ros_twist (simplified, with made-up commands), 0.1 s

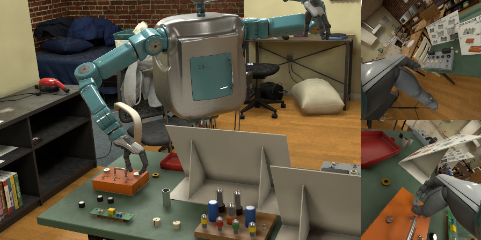R 370 -458 75, -1 0 -100, 76 65 -1, 30, tips 15 24 124, 24 69 125, 7 69 125. L 415 315 493, 0 0 -100, -100 0 0, 96, tips 15 12 123, 21 -106 124, 4 -106 125. Base. Camera 1996 -953 807, -88 37 -31, 41 91 -6

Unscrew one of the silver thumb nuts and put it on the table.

right_twist: {linear: {x: 0.000, y: 0.000, z: 0.000}, angular: {x: 0.05, y: -0.04, z: -1.17}}
right_gripper: {position: 0.030}
right_thumb: {thumb_x: 0.000, thumb_y: 0.000, thumb_z: 0.000}
right_index: {index_x: 0.000, index_y: 0.000, index_z: 0.000}
right_middle: {middle_x: 0.000, middle_y: 0.000, middle_z: 0.000}
left_twist: {linear: {x: 0.000, y: 0.000, z: 0.000}, angular: {x: 0.00, y: 0.00, z: 0.00}}
left_gripper: {position: 0.096}
left_thumb: {thumb_x: 0.000, thumb_y: 0.000, thumb_z: 0.000}
left_index: {index_x: 0.000, index_y: 0.000, index_z: 0.000}
left_middle: {middle_x: 0.000, middle_y: 0.000, middle_z: 0.000}
cmd_vel: {linear: {x: 0.000, y: 0.000}, angular: {z: 0.00}}
